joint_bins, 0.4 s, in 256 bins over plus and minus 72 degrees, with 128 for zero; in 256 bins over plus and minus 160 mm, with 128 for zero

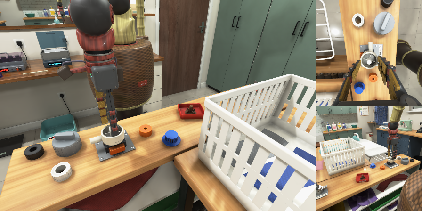R joints 39 22 35 90 0 33 -112, 467 -347 95, 0 0 -100, -95 30 0, 57. Torso joints 374. Camera 835 -527 391, -60 61 -52, 71 71 1

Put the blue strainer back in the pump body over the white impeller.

124 123 126 130 128 133 132 111 128
